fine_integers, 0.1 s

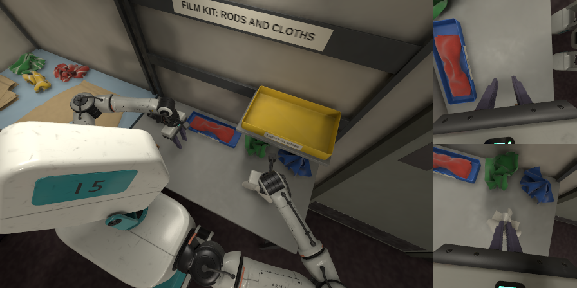R 413 -316 162, 38 4 -93, 11 -99 0, 9. L 443 113 127, 0 -9 -100, -100 1 0, 40. Base. Camera 77 -259 973, 44 22 -87, 43 -90 -1
41283,-31569,16184,-30601,-1662,-6034,929,44309,11298,12699,21601,-21916,903,4028,0,0,0

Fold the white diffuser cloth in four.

40864,-29085,17989,-30677,-974,-5884,487,44320,11309,12693,21599,-21915,908,4028,-8,-2,-4
